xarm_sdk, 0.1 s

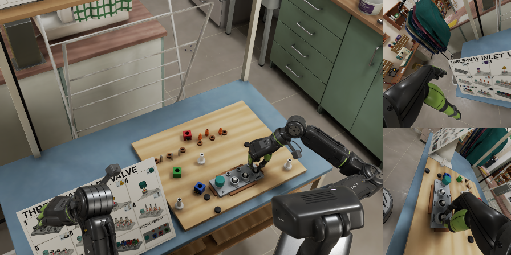R 257 -451 64, 3 2 -100, 85 52 4, 2, tips 15 36 125, 16 60 126, 7 45 65, -10 42 57, -22 42 52. L 566 163 371, 0 0 -100, -100 0 0, 96, tips 15 12 123, 21 -106 124, 4 -106 125, -13 -107 122, -28 -104 102. Base. Camera 112 527 1287, 26 -63 -73, -91 -42 3
right.set_servo_cartesian([257.4, -450.7, 64.2, 177.9, -0.3, 121.6])
right.set_gripper_position(14)
right.move_thumb(15.2, 35.7, 124.8)
right.move_index(15.6, 59.9, 125.8)
right.move_middle(6.8, 44.7, 64.7)
right.move_ring(-9.7, 42.0, 57.4)
right.move_little(-21.6, 41.6, 52.3)
left.set_servo_cartesian([566.2, 163.4, 370.9, 179.9, 0.0, -89.9])
left.set_gripper_position(850)
left.move_thumb(15.0, 12.0, 123.1)
left.move_index(21.1, -105.6, 124.2)
left.move_middle(4.0, -106.2, 125.3)
left.move_ring(-12.6, -106.9, 121.5)
left.move_little(-28.1, -104.4, 102.2)
base.move(0.0, 0.0, 0.0)

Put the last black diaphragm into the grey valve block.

right.set_servo_cartesian([257.4, -450.9, 63.0, 177.9, -0.4, 121.6])
right.set_gripper_position(77)
right.move_thumb(15.2, 29.6, 124.8)
right.move_index(15.1, 65.4, 125.7)
right.move_middle(6.8, 43.7, 66.1)
right.move_ring(-9.7, 41.6, 59.3)
right.move_little(-21.1, 41.2, 52.6)
left.set_servo_cartesian([566.1, 163.5, 370.9, 179.9, 0.0, -89.9])
base.move(0.0, -0.2, 0.0)
